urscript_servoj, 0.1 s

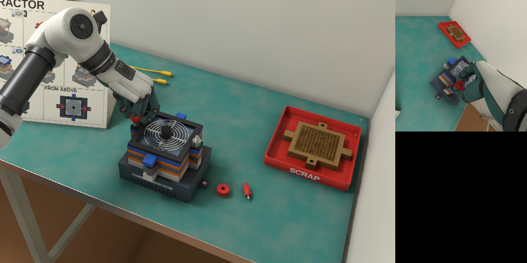R joints 15 9 95 -26 -96 66, 453 -382 145, 0 0 -100, 28 -96 0, 18, tips 15 30 124, 24 62 126, 6 65 126, -10 42 57, -22 41 51. Torso joints 451. Base. Camera -126 -735 733, 68 25 -69, 39 -92 6
servoj([0.2585, 0.1578, 1.6532, -0.4609, -1.6812, 1.1568])
rq_move(206)
set_thumb([0.015, 0.030, 0.124])
set_index([0.024, 0.062, 0.126])
set_middle([0.006, 0.065, 0.126])
set_ring([-0.010, 0.042, 0.057])
set_little([-0.022, 0.041, 0.051])
set_torso([0.451])
set_base([0.000, 0.000, 0.0000])

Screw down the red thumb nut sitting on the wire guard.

servoj([0.2624, 0.1578, 1.6472, -0.4665, -1.6943, 1.1721])
rq_move(246)
set_thumb([0.016, 0.048, 0.118])
set_index([0.022, 0.052, 0.122])
set_middle([0.006, 0.054, 0.122])
set_little([-0.021, 0.041, 0.052])
set_base([0.000, 0.000, 0.0007])
